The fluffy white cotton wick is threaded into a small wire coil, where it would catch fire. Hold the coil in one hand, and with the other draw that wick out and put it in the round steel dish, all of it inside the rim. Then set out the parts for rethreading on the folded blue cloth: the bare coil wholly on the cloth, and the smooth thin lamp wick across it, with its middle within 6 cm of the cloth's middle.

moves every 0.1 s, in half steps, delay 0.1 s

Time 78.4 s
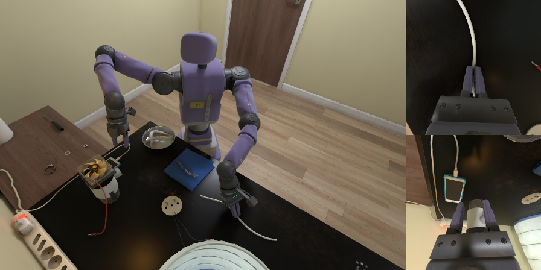C547 R422663386496597474599500484034e406602450 L534690331527587458415501447004e547640401

hold
hold
hold
hold
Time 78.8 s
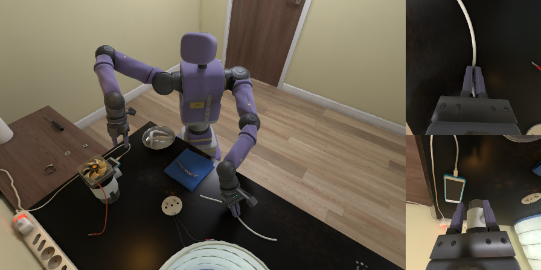C547 R422663386496597474599500484034e406602450 L534690330527587458415501447004e547640401

hold
hold
hold
hold
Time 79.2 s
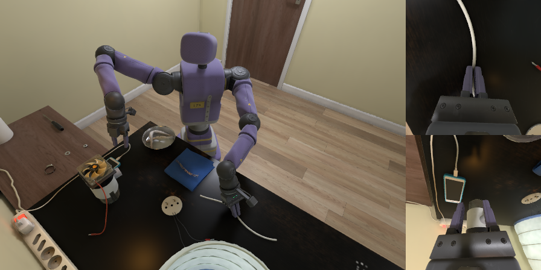C547 R422663386496597474599500484034e406602450 L534690330527587458415501447004e547640401

L501498506
hold
hold
L500486507
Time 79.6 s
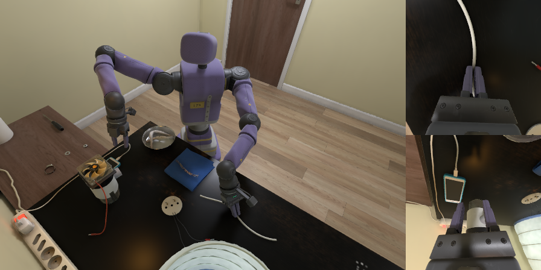C547 R422663386496597474599500484034e406602450 L534690331527587458415500447004e547640401

L497470511
L497450515e515470498
L495432524
L494418538
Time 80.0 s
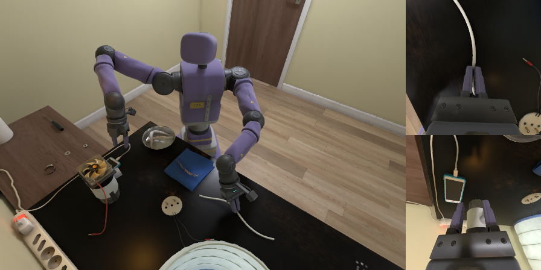C547 R422663386496597474599500484034e406602450 L533684332527587458415500447004e550637400

L494412550
L493410560501498502500
L491412568
L479426572502498499500
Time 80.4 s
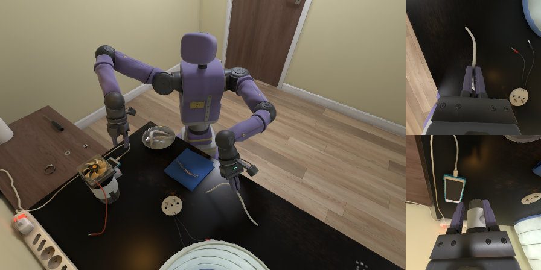C547 R422663386496597474599500484034e406602450 L531663343526586457415499447004e559628402

L465444576502496499500
L446466578e483460498
Re497504495 L431484580e466448497
L423494582503496501500e452444498
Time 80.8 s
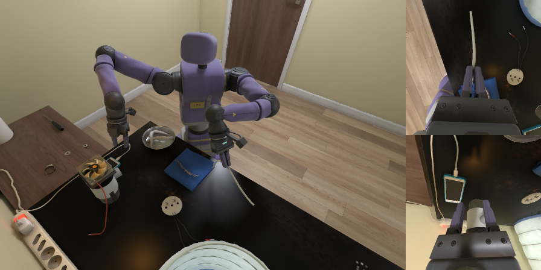C547 R422663386496597474599500484034e406602450 L521652359527586457416499445004e560620403

L421498583e441438502
L424500581501496502500e434444506
L430500575501496502500e431456508
L448500558e444472507
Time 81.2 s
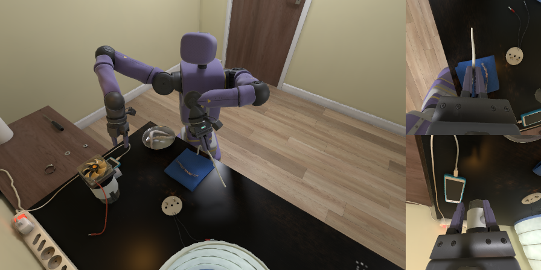C547 R422663386496597474599500484034e406602450 L506652374528586458417499444004e548607403

L466500538503498501500
L484500521
hold
hold
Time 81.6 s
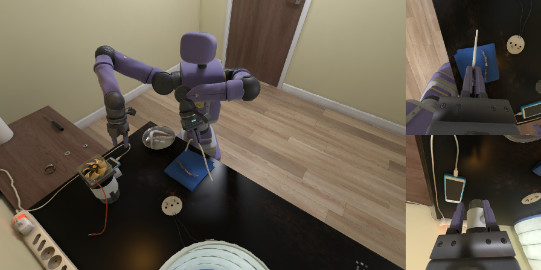C547 R422663386496597474599500484034e406602450 L498652383529587459418500442004e540603404

hold
hold
hold
L500500500
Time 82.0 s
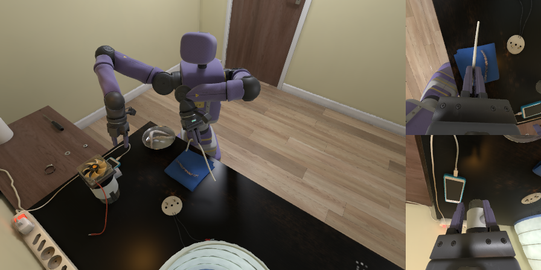C547 R422663386496597474599500484034e406602450 L498652383529587459418500442004e540603404

hold
hold
hold
hold
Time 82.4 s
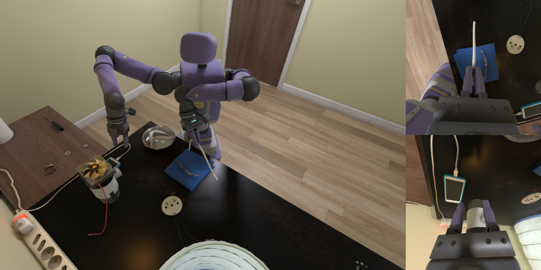C547 R422663386496597474599500484034e406602450 L497652383529587459418500442004e539603404

hold
hold
hold
hold
